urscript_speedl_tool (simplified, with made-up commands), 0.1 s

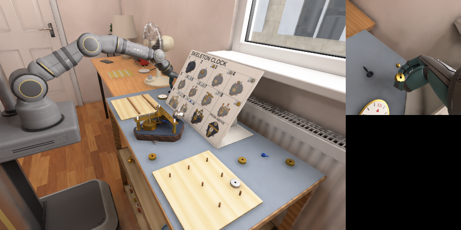R 22 385 970, 0 100 0, 97 0 23, 20, tips 13 22 104, 20 55 106, 6 54 106. Base. Camera 428, 0 50 87, 100 -1 0

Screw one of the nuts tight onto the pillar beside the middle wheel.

speedl(in_tool([0.001, -0.001, -0.064, 0.00, 0.00, 0.00]), a=5)
rq_move(236)
set_thumb([0.000, 0.000, 0.000])
set_index([0.000, 0.000, 0.000])
set_middle([0.000, 0.000, 0.000])
set_base([0.000, 0.000, 0.00])
